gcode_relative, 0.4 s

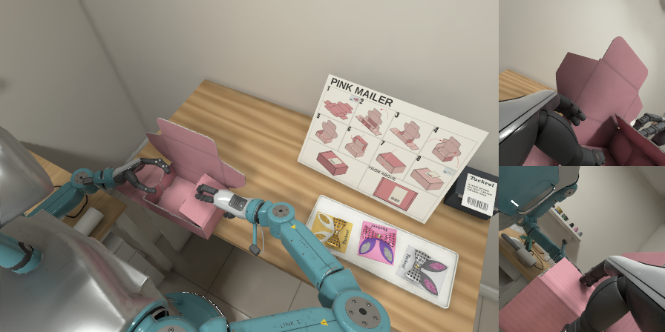R 406 -53 95, 3 64 -77, -4 77 64, 87, tips 15 -5 125, 21 95 127, 4 98 125. L 401 143 85, 4 -98 -20, -99 -1 -15, 57, tips 18 -13 125, 21 -84 126, 5 -85 125. Base. Camera 141 -369 873, 46 31 -83, 49 -87 -6

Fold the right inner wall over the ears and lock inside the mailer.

T1 G91 G1 X3.3 Y13.3 Z-23.3 A-6.9 B-1.2 C-0.7 S79.4
T1 M100 (thumb) 0.1 6.1 0.0
T1 M100 (index) -0.2 1.6 -0.4
T1 M100 (middle) 0.1 -6.3 0.0
T2 G91 G1 X-0.3 Y-0.1 Z-0.3 A0.1 B0.2 C0.0 S60.0
